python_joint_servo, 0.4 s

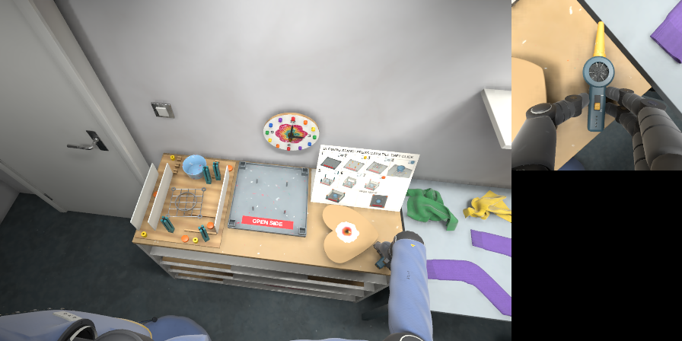R joints 88 86 -122 72 -45 2 -144, 542 -1008 32, 17 -17 -97, -72 -70 0, 23, tips 0 -23 176, 15 23 178, -15 23 178. Torso joints 824. Base. Camera 131 -499 1312, 52 6 -85, 11 -99 0
arm.servo_j([1.533, 1.495, -2.129, 1.250, -0.791, 0.028, -2.511])
arm.gripper.move(0.023)
arm.move_thumb(0.000, -0.023, 0.176)
arm.move_index(0.015, 0.023, 0.178)
arm.move_middle(-0.015, 0.023, 0.178)
torso.move(0.824)
base.move(0.000, 0.000, 0.000)

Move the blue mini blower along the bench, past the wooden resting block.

arm.servo_j([1.524, 1.490, -2.132, 1.246, -0.779, 0.032, -2.507])
arm.gripper.move(0.009)
arm.move_thumb(0.000, 0.008, 0.161)
arm.move_index(0.015, -0.003, 0.168)
arm.move_middle(-0.015, -0.002, 0.168)
